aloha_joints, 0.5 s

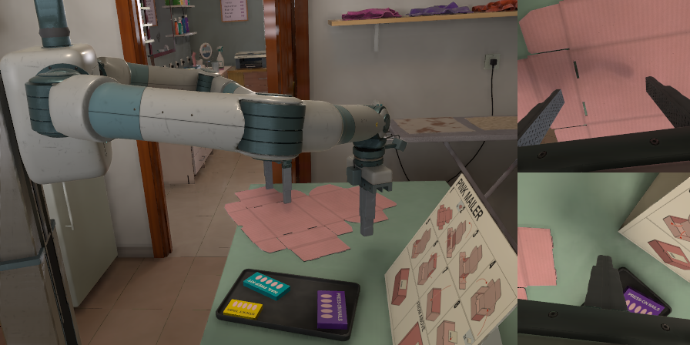R joints 86 41 -98 81 89 -79 40, 694 -307 120, 0 0 -100, 0 -100 0, 0. L joints 78 31 -96 96 78 -80 74, 614 141 61, 0 0 -100, 13 -99 0, 128. Torso joints 794. Base. Camera 228 -1166 610, 23 92 -33, 96 -26 -6
[1.369, 0.536, -1.669, 1.669, 1.369, -1.388, 1.291, 1.00, 1.509, 0.714, -1.709, 1.412, 1.550, -1.380, 0.705, 0.00, 0.794, 0.000, 0.000, 0.000]

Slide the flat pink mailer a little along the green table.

[1.308, 0.520, -1.685, 1.620, 1.319, -1.340, 1.273, 1.00, 1.509, 0.714, -1.709, 1.412, 1.550, -1.380, 0.705, 0.00, 0.794, 0.000, 0.000, 0.000]
